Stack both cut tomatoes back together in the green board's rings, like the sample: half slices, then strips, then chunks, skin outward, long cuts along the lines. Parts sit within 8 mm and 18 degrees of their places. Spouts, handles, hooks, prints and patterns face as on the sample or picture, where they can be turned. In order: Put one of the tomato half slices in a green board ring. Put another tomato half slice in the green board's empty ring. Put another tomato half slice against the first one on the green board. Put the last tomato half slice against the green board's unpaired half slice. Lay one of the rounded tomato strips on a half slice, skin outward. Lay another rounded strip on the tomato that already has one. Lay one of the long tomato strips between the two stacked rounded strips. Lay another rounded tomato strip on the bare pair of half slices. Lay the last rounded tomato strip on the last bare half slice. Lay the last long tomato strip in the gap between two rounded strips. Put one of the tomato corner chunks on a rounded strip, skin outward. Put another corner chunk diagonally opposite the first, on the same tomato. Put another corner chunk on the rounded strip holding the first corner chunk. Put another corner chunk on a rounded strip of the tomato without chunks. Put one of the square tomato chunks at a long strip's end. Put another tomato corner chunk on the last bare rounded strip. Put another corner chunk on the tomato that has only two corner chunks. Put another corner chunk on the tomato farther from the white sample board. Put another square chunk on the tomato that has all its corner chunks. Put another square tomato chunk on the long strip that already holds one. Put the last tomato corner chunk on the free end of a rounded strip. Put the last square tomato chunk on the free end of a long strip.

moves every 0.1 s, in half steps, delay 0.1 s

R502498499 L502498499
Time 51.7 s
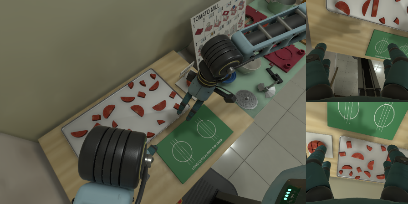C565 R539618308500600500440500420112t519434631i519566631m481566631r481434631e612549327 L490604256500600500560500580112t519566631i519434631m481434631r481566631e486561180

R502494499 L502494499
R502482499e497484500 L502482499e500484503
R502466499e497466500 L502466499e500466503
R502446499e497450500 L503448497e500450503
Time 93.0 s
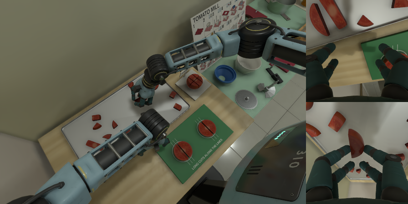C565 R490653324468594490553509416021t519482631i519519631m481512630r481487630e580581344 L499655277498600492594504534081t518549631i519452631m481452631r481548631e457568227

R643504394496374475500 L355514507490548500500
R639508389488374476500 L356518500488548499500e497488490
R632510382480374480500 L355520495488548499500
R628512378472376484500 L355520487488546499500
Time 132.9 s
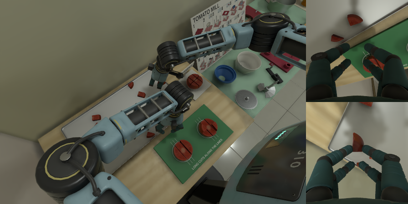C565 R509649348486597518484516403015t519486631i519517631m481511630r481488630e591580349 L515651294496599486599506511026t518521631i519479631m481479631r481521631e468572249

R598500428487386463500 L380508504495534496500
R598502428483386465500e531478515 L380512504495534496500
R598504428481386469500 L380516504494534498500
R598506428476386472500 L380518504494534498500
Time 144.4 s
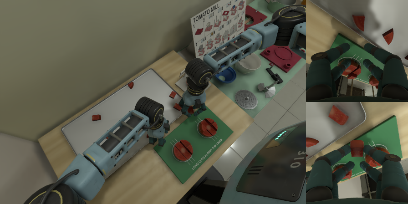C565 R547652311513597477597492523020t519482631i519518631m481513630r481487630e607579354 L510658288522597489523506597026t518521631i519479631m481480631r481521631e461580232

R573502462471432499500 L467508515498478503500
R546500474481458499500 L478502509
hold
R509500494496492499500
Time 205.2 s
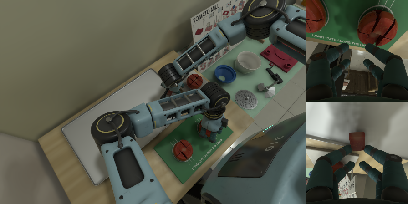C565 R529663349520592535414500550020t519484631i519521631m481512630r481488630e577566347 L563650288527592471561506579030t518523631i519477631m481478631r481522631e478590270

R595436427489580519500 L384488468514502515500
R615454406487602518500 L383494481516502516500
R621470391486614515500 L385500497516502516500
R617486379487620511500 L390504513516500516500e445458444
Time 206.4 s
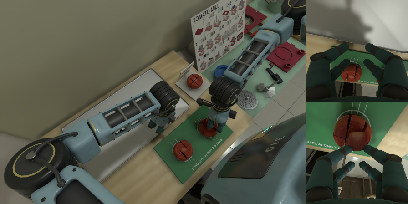C565 R572652295526594477561502579020t519484631i519520632m481512630r481488630e609569355 L511649299503600497561500579030t518523631i519477631m481478631r481522631e454576251

hold
R504500486
hold
hold
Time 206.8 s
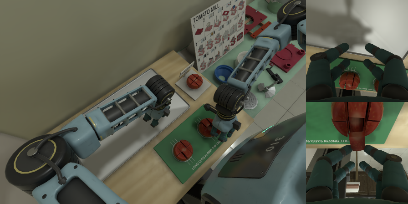C565 R575653287527592470576500565020t519484631i519520632m481512630r481488630e609573354 L507650305500600500561500579030t518523631i519477631m481478631r481522631e455575253

hold
hold
hold
L503498499
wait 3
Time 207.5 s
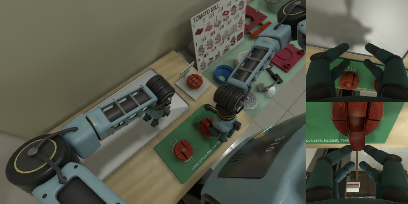C565 R575653287527591469576500565020t519484631i519520632m481512630r481488630e610573354 L507649305500600500561500579030t518523631i519477631m481478631r481522631e455575253

L501500498
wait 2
R500510496500504500500
R499520495500506500500
R499528495500506500500
R499530497
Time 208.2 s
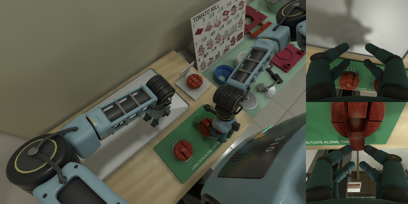C565 R575655287526591469577500563020t519484631i519520632m481512630r481488630e609574354 L507649305500600500561500579030t518523631i519477631m481478631r481522631e455575253

R501524498
R501516498
R501508498
hold
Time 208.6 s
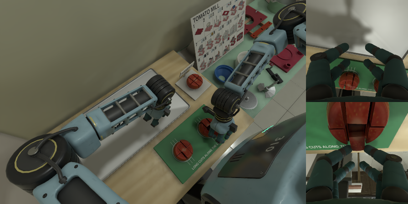C565 R575658287526591468578500563020t519484631i519520632m481512630r481488630e609576353 L507649305500600500561500579030t518523631i519477631m481478631r481522631e455575253

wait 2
Rt500502499i500495499
Rt500501500i500498500
Rt500499500i500501500m500501500r500499500
R502500497t500497500i500503500m500504500r500496500
R506500490t500495500i500505500m500506500r500494500
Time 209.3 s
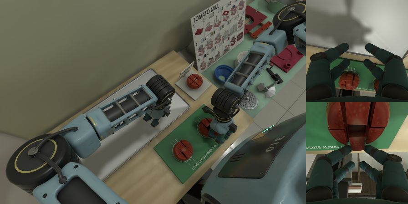C565 R575659287526591469578500563022t519483632i519521632m481512630r481488630e609576353 L507649305500600500561500579030t518523631i519477631m481478631r481522631e455575253

R515498483t500494500i500505500m500508501r500492501
R525498482t500496500i500501500e504498500
R533498487i500498500m500505501r500495501
R535500500i500497499
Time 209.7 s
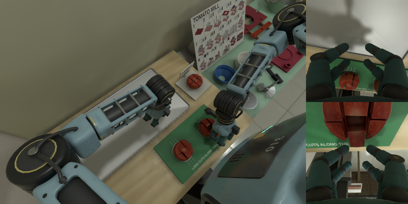C565 R577659285526591469578500563032t519477632i519525632m481520631r481480631e609577353 L507650305500600500561500579030t518523631i519477631m481478631r481522631e455575253

R533500511
R519500519
R504500521
R489500522
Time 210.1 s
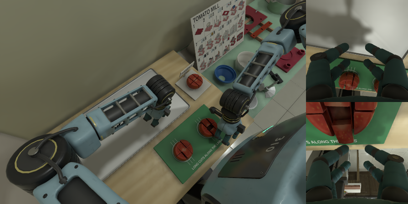C565 R582659286525591468578500563029t519477632i519522631m481522631r481478631e614575354 L507649305500600500561500579030t518523631i519477631m481478631r481522631e455575253

R483498520
R485500517
R492496509
R502482497
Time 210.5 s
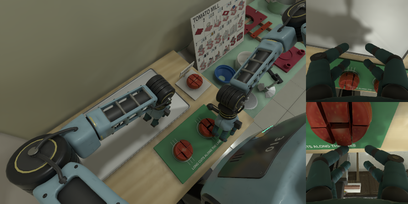C565 R580659290526591468578500563029t519477632i519522631m481522631r481478631e615574354 L507650305500600500561500579030t518523631i519477631m481478631r481522631e455575253

R511466490
R507452504503500502500
R499446529509500505500
R487450572516500512500
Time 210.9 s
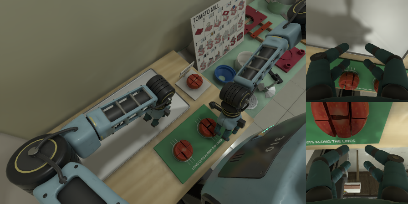C565 R580653290525592469578500563029t519477632i519522631m481522631r481478631e617572354 L507649305500600500561500579030t518523631i519477631m481478631r481522631e455575253

R478460606522500518500
R473476635527498521500e572448489
R470492648531498523500e565460485
R470506652531500523500e559474484
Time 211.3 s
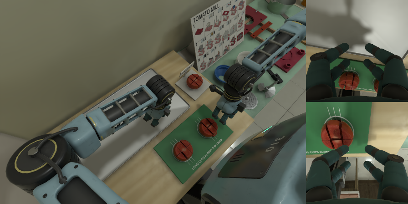C565 R576647308515597480578500563029t519477632i519522631m481522631r481478631e627564353 L507649305500600500561500579030t518523631i519477631m481478631r481522631e455575253

R471512646531500523500e548492482
R474512625527500521500e541508482
R481508598523500516500
R490504559
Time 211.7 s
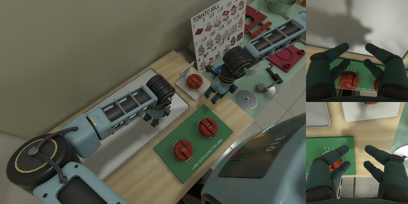C565 R572649329504600494578500563029t519477632i519522631m481522631r481478631e636561351 L507650305500600500561500579030t518523631i519477631m481478631r481522631e455575253

hold
R499500509
hold
hold
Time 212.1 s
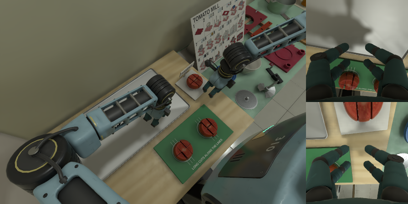C565 R570649337500600500578500563029t519477632i519522631m481522631r481478631e638562350 L507649305500600500561500579030t518523631i519477631m481478631r481522631e455575253

R499500497
R499500495502496501500t500489500i500511500m500512500r500488500
R499500490503490499500t500477500i500523500m500524500r500476500
R499500478503478499500t500470500i500531500m500531500r500469500
R499500467504464498500
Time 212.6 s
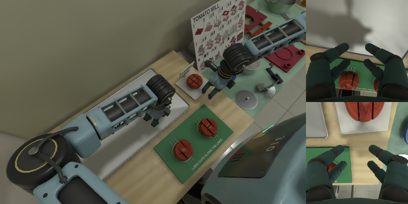C565 R570650336500600501576499565056t519463632i519535632m481535632r481465632e638562350 L507649305500600500561500579030t518523631i519477631m481478631r481522631e455575253

R499498455507452497500t500488499
R499498451508444495500
R499498448509440493500
R498500445507438492500e450500517
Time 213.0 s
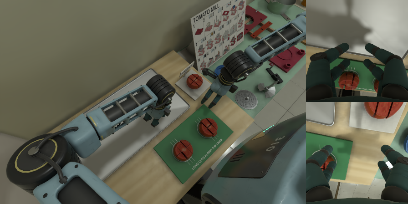C565 R570650330501600505556495583092t519446631i519554631m481553631r481447631e635562351 L507649305500600500561500579030t518523631i519477631m481478631r481522631e455575253

R498500445508438491500e445500518
R498500445508438491500e436498518
R500502446506438490500
R500504446506438490500
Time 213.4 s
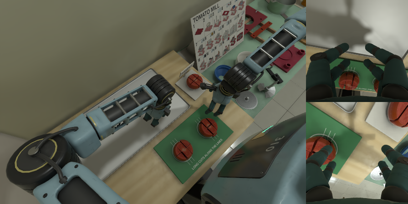C565 R570650321504599510523489597092t519446631i519554631m481554631r481446631e626562354 L507649305500600500561500579030t518523631i519477631m481478631r481522631e455575253

R500508446504438489500
R498510445504438489500
R498510445505438487500
R498510445505438487500
